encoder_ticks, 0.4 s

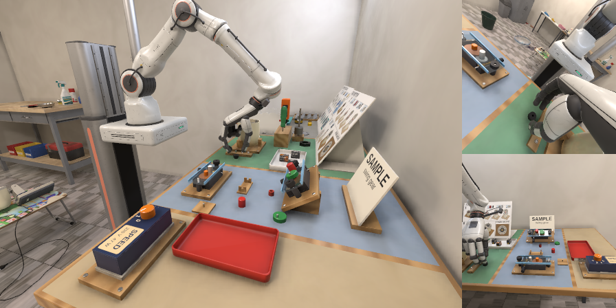R joints -7 41 94 -32 99 147, 507 25 49, -1 -1 -100, -98 -18 1, 40, tips 21 36 177, 34 97 178, 9 97 178, -14 57 94, -30 56 85. Torso joints 559. Base. Camera 775 -805 340, -31 89 -34, 95 32 -3
1968,2512,3119,1678,3176,3726,40,21,36,177,34,97,178,9,97,178,-14,57,94,-30,56,85,559,0,0,2048

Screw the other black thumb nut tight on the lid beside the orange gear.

1969,2538,3120,1695,3136,3742,40,21,36,177,34,97,178,9,97,177,-14,57,93,-29,55,84,559,0,0,2048
